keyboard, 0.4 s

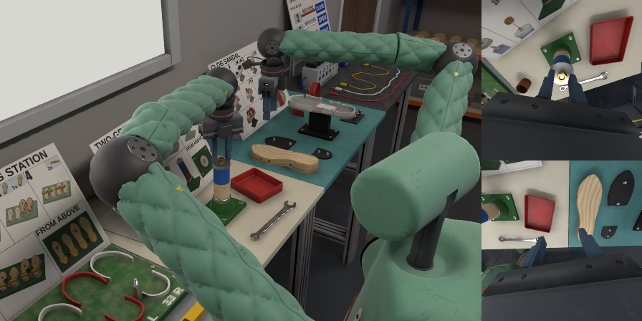R 94 602 1336, 0 100 0, 33 0 94, 64. L -48 648 1137, 0 100 0, 93 0 37, 27. Camera 1681, 0 50 86, 100 -1 0

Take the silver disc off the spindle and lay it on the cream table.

L> e48
